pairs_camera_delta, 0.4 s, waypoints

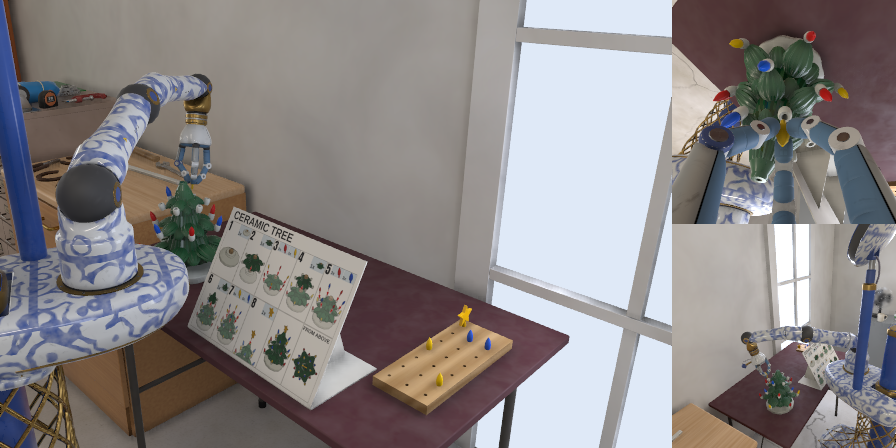R -395 -125 1736, -7 100 6, 97 8 -23, 9, tips 0 -13 146, 10 6 146, -11 6 146. Base. Camera 1514, 1 -93 -37

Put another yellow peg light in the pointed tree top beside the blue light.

position x=+2 y=+7 z=+0 rotation rx=-1.0 ry=-0.4 rz=-0.2 grip=-9 thumb thumb_x=+0 thumb_y=+7 thumb_z=-4 index index_x=-9 index_y=-5 index_z=-5 middle middle_x=+10 middle_y=-7 middle_z=-6 | base forward=+0 left=+0 turn_left=+0.0
